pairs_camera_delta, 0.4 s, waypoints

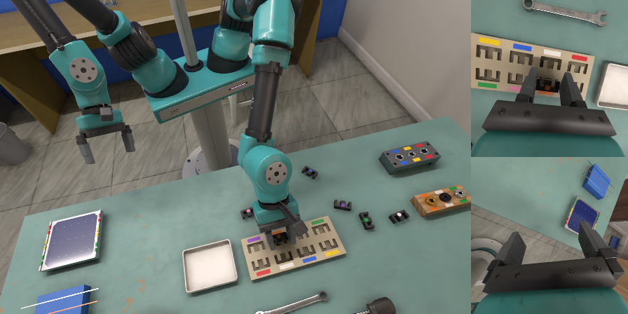R -325 -10 655, 20 96 22, -66 30 -69, 94. L 108 195 603, 21 92 35, -97 25 -7, 41. Camera 663, -9 -59 -80

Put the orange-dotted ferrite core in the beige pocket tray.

L: position x=-1 y=+6 z=+8 grip=-10
